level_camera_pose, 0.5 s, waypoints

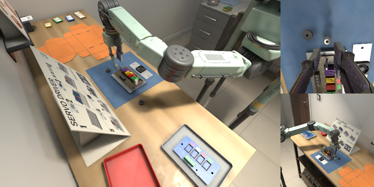R -125 478 626, 0 100 0, 80 0 59, 26. Base. Camera 564, 1 78 62, 100 -1 0
R469620407500600500580500559026 B500500500

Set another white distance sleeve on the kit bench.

R486613385500600500595500531026
